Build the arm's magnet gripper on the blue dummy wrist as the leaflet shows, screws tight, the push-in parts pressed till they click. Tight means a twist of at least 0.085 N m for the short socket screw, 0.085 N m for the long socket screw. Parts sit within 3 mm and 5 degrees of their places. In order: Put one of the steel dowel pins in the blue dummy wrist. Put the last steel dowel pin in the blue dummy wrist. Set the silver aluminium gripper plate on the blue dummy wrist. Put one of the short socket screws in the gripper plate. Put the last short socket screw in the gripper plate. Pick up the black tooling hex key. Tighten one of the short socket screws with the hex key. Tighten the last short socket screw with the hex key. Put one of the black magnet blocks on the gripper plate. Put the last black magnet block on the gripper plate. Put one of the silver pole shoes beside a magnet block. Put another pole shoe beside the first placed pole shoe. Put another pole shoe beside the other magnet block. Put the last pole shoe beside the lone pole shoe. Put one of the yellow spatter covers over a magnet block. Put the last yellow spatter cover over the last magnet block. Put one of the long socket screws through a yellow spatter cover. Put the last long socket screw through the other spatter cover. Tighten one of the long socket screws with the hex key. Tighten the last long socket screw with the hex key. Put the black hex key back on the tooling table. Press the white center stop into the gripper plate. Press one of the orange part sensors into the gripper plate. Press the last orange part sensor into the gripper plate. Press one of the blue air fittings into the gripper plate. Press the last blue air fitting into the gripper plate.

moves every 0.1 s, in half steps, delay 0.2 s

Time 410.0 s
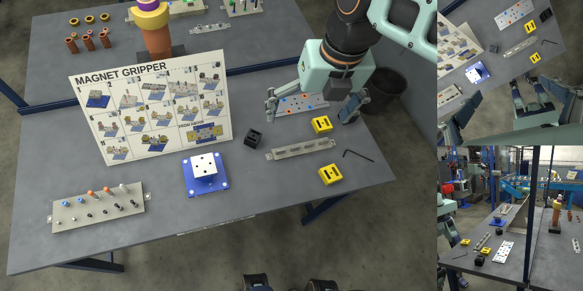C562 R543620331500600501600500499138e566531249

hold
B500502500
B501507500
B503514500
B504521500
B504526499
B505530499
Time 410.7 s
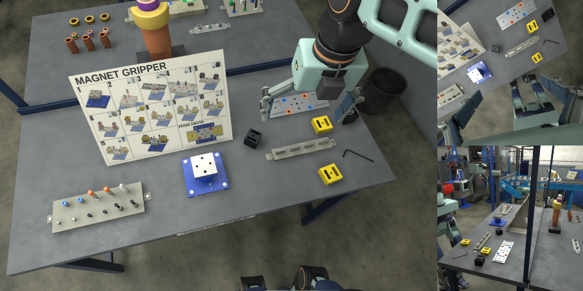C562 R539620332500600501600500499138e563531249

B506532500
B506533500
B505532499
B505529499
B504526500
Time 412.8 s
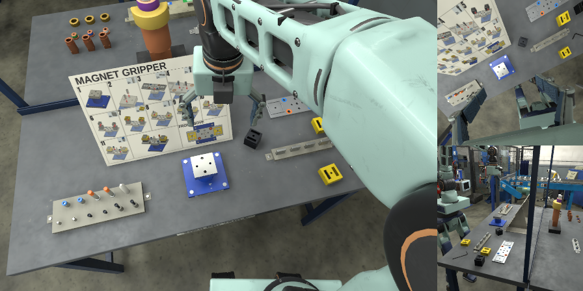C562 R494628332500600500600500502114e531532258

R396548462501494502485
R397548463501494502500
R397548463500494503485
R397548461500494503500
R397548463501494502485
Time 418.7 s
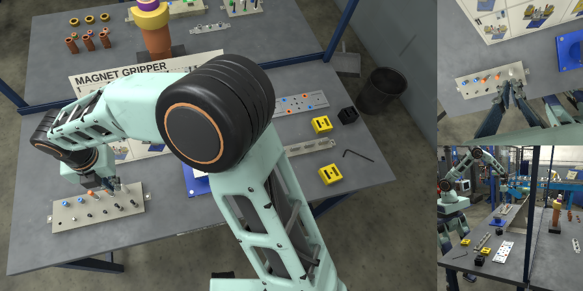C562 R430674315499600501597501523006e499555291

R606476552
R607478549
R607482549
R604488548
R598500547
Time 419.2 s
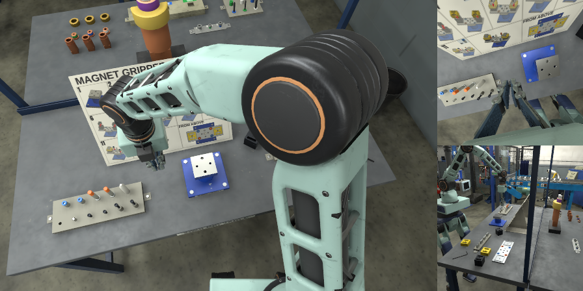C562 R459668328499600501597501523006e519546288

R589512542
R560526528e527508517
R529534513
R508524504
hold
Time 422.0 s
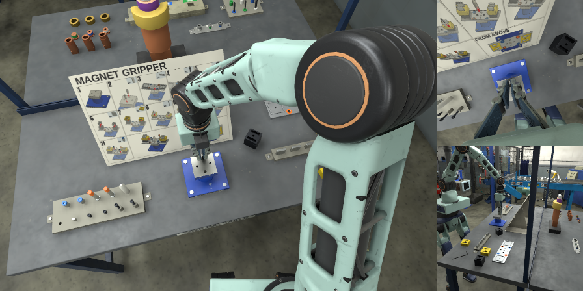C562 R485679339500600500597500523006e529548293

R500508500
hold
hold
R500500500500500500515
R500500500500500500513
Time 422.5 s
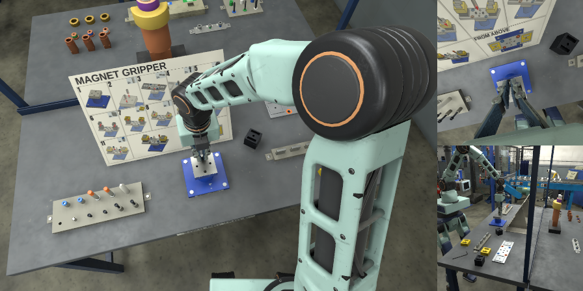C562 R485680339500600501597500523006e529548294

hold
hold
hold
hold
R500480500
R493460497
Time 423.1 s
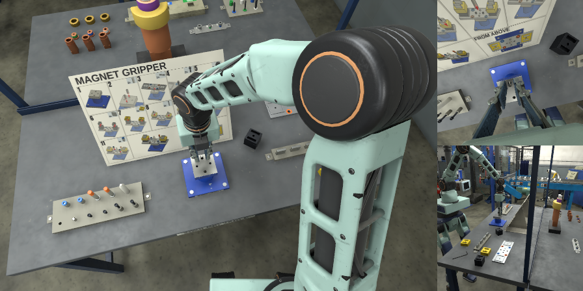C562 R485680339500600500597500523020e529548294

R466454483
R435464468
R410480457
R397498449
R393510447
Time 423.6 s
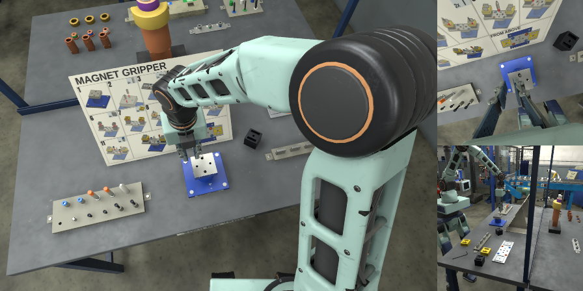C562 R476671335500600501597500523020e527545289

R395514450498500501503
R397516449e439526512
R394516448e435530510
R397516449e434530504
R395518447501500502500e429534497
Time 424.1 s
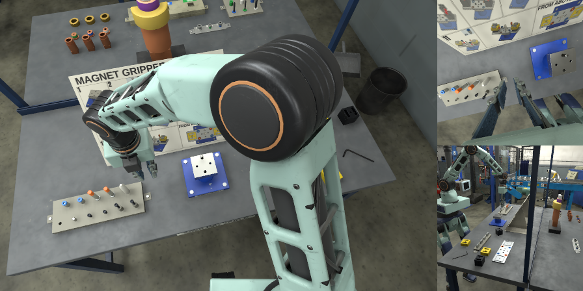C562 R446674321500600500597500523023e510550291

R394518448e426538494
R393518447e427542491
R398520451e427546488
R400524451e427552484
R404536453e427558481
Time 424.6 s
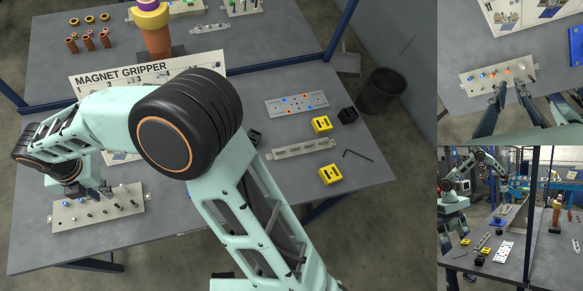C562 R416679307500600500597500523023e490560291

R411548456501500502500e429564480
R442552471
R471550487
R490544497
R497534500
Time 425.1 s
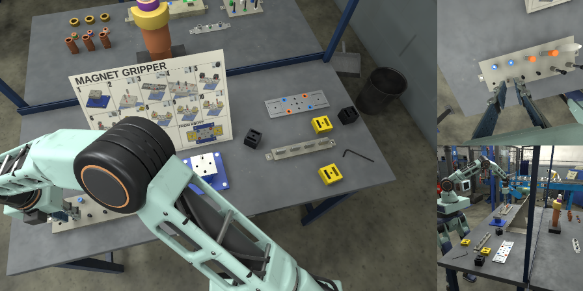C562 R394690297501600500597499523023e470577286

R500518500
hold
hold
hold
hold
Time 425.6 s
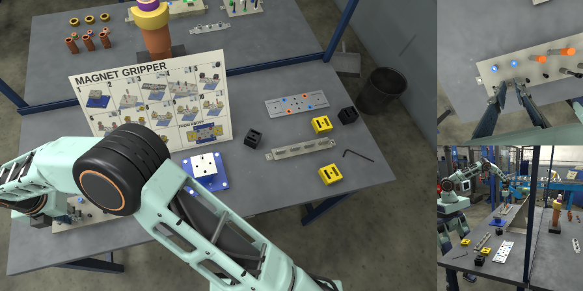C562 R393696297500600500597500523023e468581287

hold
hold
R500500500500500500477
hold
hold
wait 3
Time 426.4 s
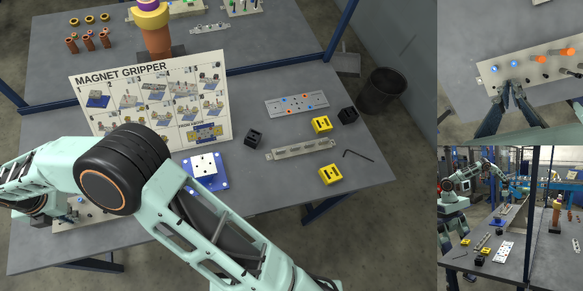C562 R393696297500600500597500523007e468581287

hold
hold
R500478500
R506456501
R531442512
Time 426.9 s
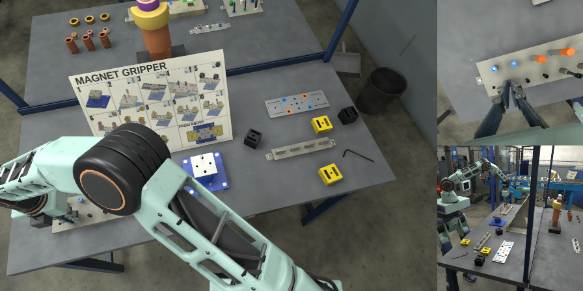C562 R393696297500600500597500523006e468581287

R561436523
R588444533
R601460538e578436520
R610470539e583442519
R614474541
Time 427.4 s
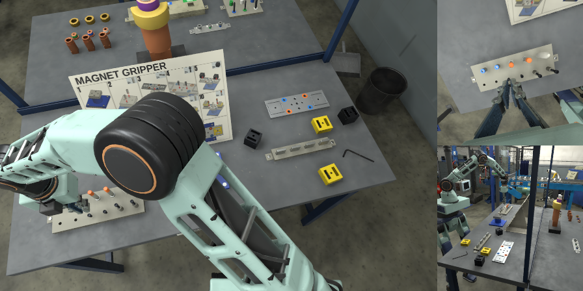C562 R408681302499600501597501523006e480566287

R613480540
R610480539
R611480541
R611480541
R611480541
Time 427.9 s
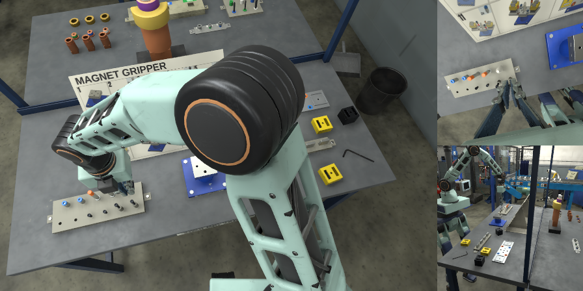C562 R439674312499600501597501523006e502551289

R610482539
R610484539
R611490541e564482486
R606504537
R591518533499500498500
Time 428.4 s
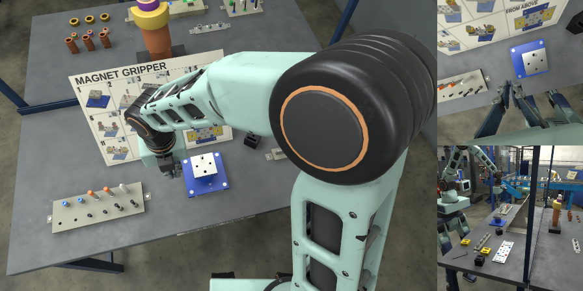C562 R471670322499600501597501523006e522542283

R558530522
R527534510
R507520503
R500506500
hold
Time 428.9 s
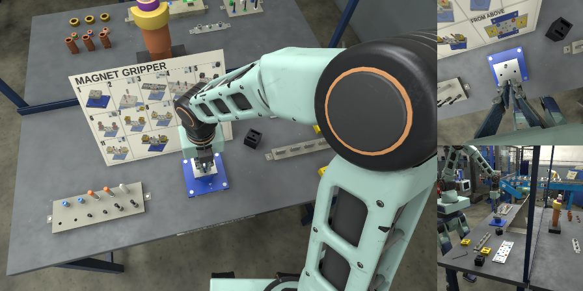C562 R488676328500600500597500523006e531542285

hold
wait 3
R500506500
R500512500
R500514500
R500510500
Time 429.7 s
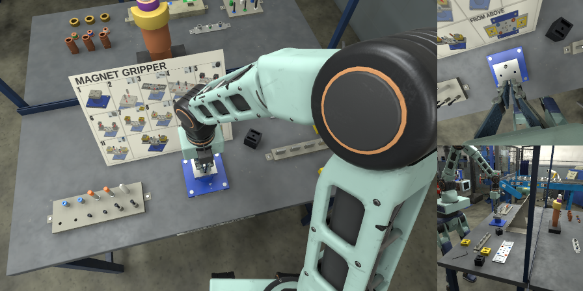C562 R488676328500600500597500523006e530542286

hold
R500502500
hold
hold
hold
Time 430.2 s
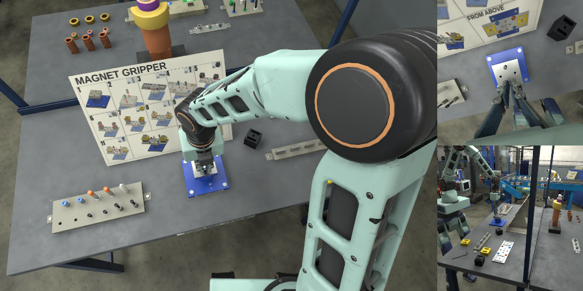C562 R488679328500600500597500523006e530543287

R500506500
R500510500
hold
R500502500
hold
hold
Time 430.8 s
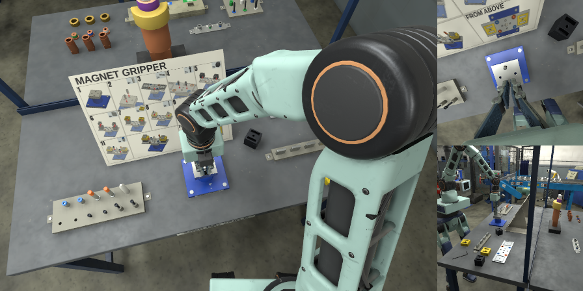C562 R488680328500600500597500523006e530544288

R500500500500500500514
hold
hold
hold
hold
hold
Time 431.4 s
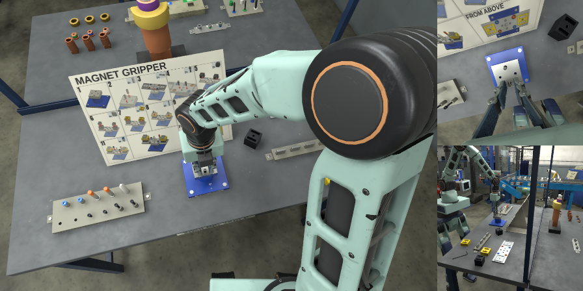C562 R488680328500600500597500523021e529544288

R503478500
R509458509500496500507
R532456531500482500500
R559466558500466500517
R579486576498456501500
R588504584498450501513
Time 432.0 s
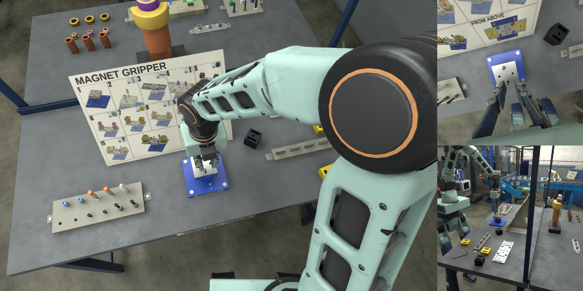C562 R491673331500600501596500529028e533542284

R593516588500446500500
R592518586502446499514
R592518586502448499500e565548542
R593520588502448499514e568554542
R589520586502448499500
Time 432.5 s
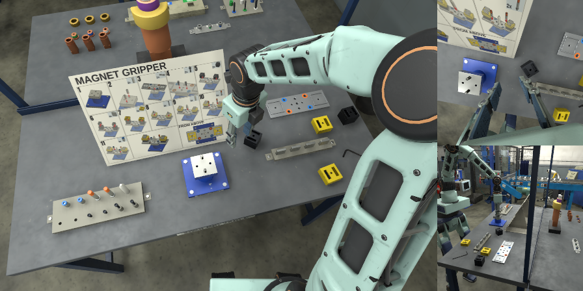C562 R516673353499600500572501569054e549549293

R589520586502448499514
R592520586502446499500
R592520586503446500514
R592522589503448500500
R588528584502450499512
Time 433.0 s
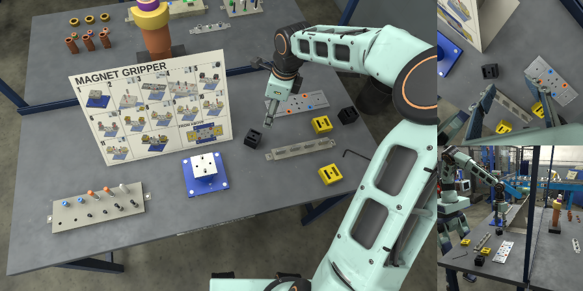C562 R545679379500600499524501597079e569571306

R583538581503452498500
R572548572503458498503
R546550546503472498500
R518546522502486499500
R503524508
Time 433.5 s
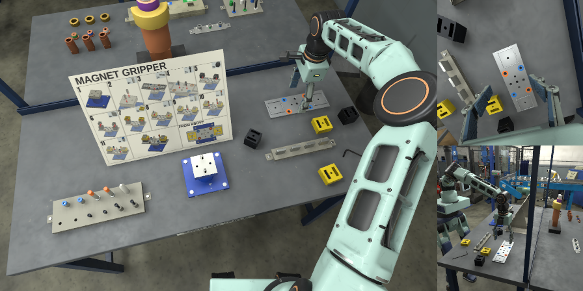C562 R566688397500600499484501599096e573591315

R501508504
hold
R497500500502500499500
hold
R500500500
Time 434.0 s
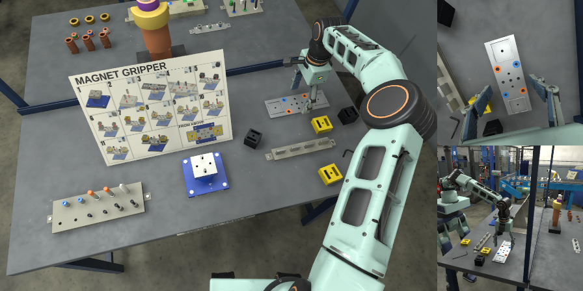C562 R569694400500600499478501597096e572597318

hold
hold
hold
R500516503
R498530504
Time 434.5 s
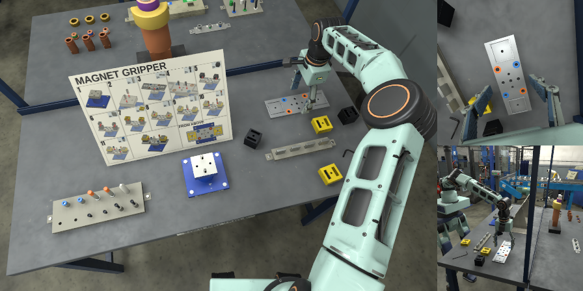C562 R569694400500600500478500597096e572596317

R500534503
R498526501
R499516498
hold
R500500500
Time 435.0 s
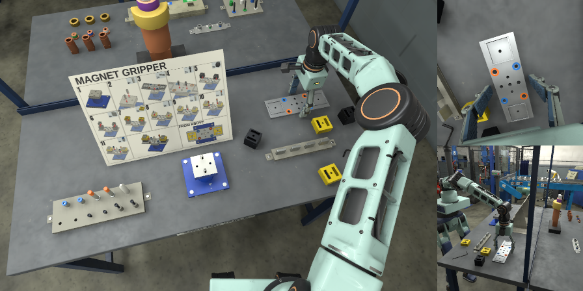C562 R569701401500600500478500597096e572600319

hold
R498500501501500502472
hold
hold
hold
hold
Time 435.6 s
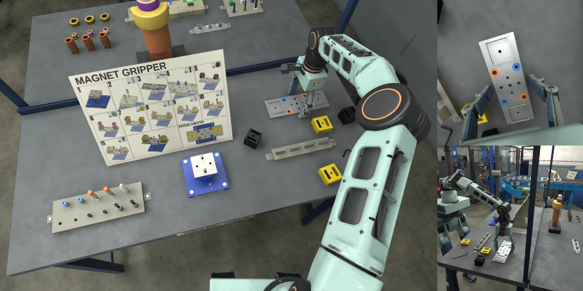C562 R569701401500600500478500597090e572601319

hold
hold
hold
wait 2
R500478500
R500452500e506476491
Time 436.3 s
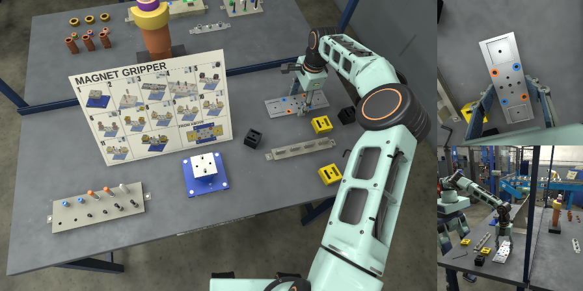C562 R569701401500600500478500597076e572601319

R495418496e507456483
R485398483
R460400465
R436416445
R421442431
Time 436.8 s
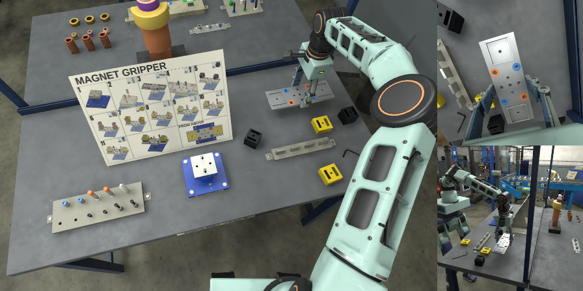C562 R566683399500600501478499597076e573591315

R413458424
R411470421
R411476421e481446467
R411478421
R409478422
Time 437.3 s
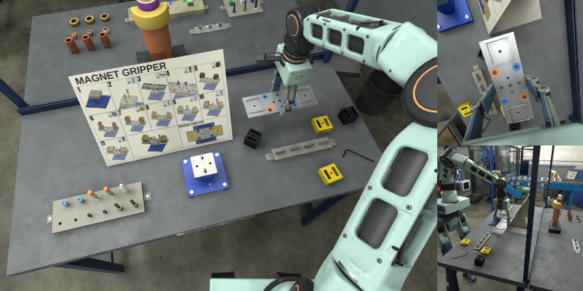C562 R543671380500600501478499597076e570568304

R409480422498498501500
R408480421
R411480421
R408480421
R409484422e462472481
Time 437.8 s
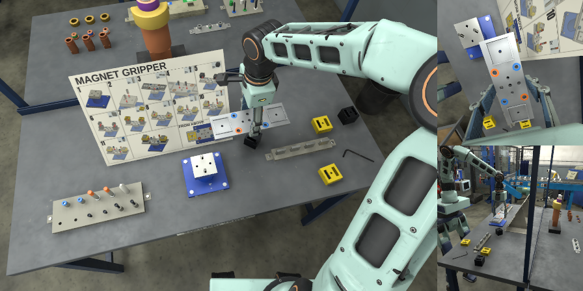C562 R518666359500600501477499597076e561554295

R411490424
R416504425
R418518428
R446534453
R472544476
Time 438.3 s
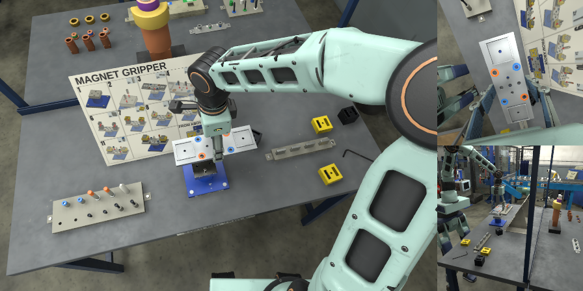C562 R492665338500600501477499597076e549547290

R490540493
R499530498
R500514500
R502502499
hold
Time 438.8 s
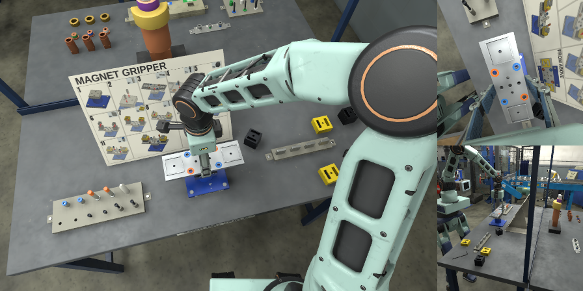C562 R486676333499600500477500597076e543549295

hold
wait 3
R500504500
R500508500
R500510500
R500508500
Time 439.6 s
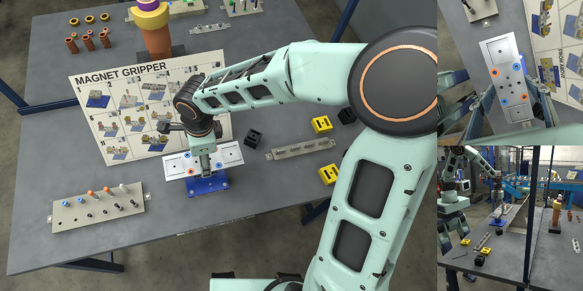C562 R487677333499600500477500597076e542550296

hold
hold
hold
R500504500
R500510500
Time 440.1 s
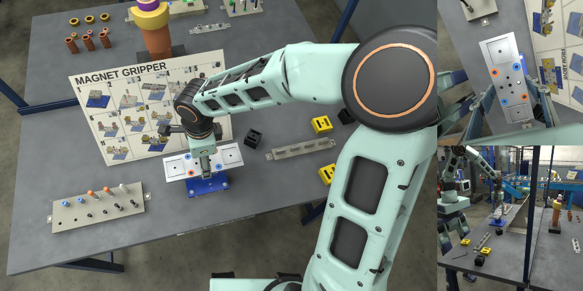C562 R486678333499600500477500597076e542551297

R500512500
R500508500
R500504500
hold
hold
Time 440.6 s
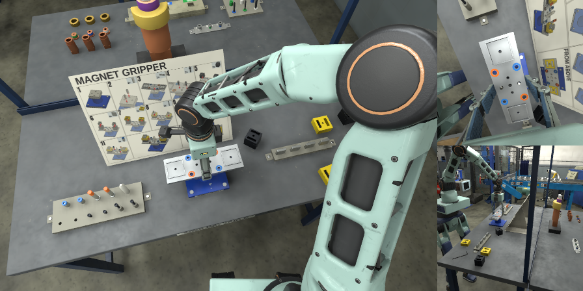C562 R486681333499600500477500597076e541552298

R500502500500500500514
R500502500500500500511
hold
hold
hold
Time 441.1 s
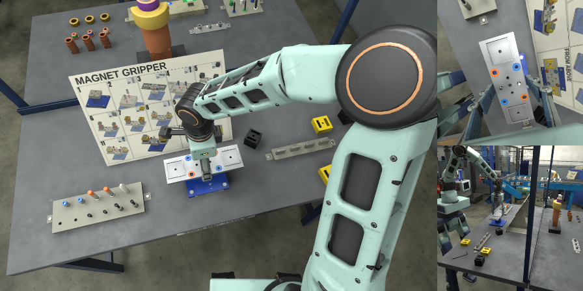C562 R486682333499600500477500597086e541552298

hold
R499478498
R492458496500504500494
R469454485500518500500
R441462473500532500485e468486483
R414478463499546498500
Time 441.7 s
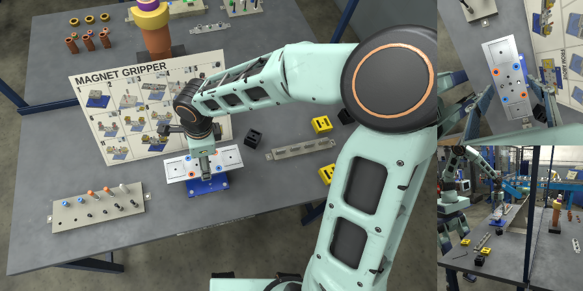C562 R486677333499600500478499598087e541550296

R398494455499558498490
R389506452500560500500
R388512450500560500487
R390514451500562500500
R390516451501562502488
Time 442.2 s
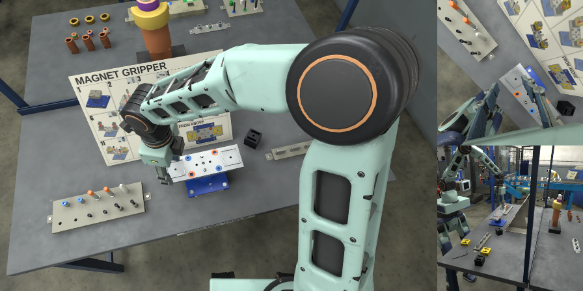C562 R462672323500600500523500597062e525548294

R393516451501560502500
R394514453500558503487
R392518452500560503500e418534485
R394522453501560502488e418540483
R400532454501556502500
